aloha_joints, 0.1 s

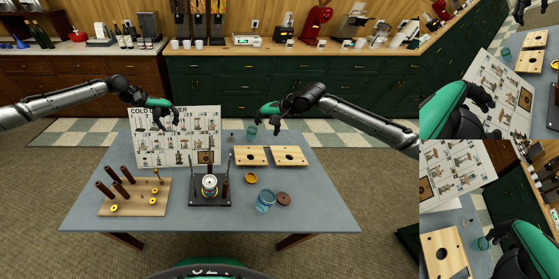R joints 62 56 -63 101 57 -59 6, 559 -229 993, 12 -21 -97, 83 56 -1, 70, tips 15 4 125, 24 89 126, 6 89 125, -10 40 66, -22 39 60. L joints 84 50 -88 84 105 -50 -17, 561 161 1002, -11 -13 -98, -70 71 -2, 35, tips 15 -22 124, 24 -72 125, 6 -72 125, -10 -40 66, -22 -39 59. Torso joints 332. Base. Head 0 43. Camera 103 0 1390, 70 0 -72, 0 -100 0
[1.462, 0.878, -1.534, 1.459, 1.831, -0.870, -0.295, 0.37, 0.015, -0.022, 0.124, 0.024, -0.072, 0.125, 0.006, -0.072, 0.125, -0.010, -0.040, 0.066, -0.022, -0.039, 0.059, 1.088, 0.984, -1.102, 1.768, 0.992, -1.035, 0.100, 0.73, 0.015, 0.004, 0.125, 0.024, 0.089, 0.126, 0.006, 0.089, 0.125, -0.010, 0.040, 0.066, -0.022, 0.039, 0.060, 0.332, 0.000, 0.000, 0.000, 0.001, 0.752]

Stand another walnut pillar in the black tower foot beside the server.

[1.465, 0.876, -1.536, 1.463, 1.825, -0.870, -0.287, 0.37, 0.015, -0.022, 0.124, 0.024, -0.072, 0.125, 0.006, -0.072, 0.125, -0.010, -0.040, 0.065, -0.021, -0.039, 0.059, 1.085, 0.990, -1.101, 1.769, 0.996, -1.030, 0.097, 0.73, 0.015, 0.004, 0.125, 0.024, 0.090, 0.126, 0.006, 0.090, 0.126, -0.010, 0.040, 0.066, -0.021, 0.039, 0.059, 0.332, -0.002, -0.007, 0.042, -0.001, 0.750]
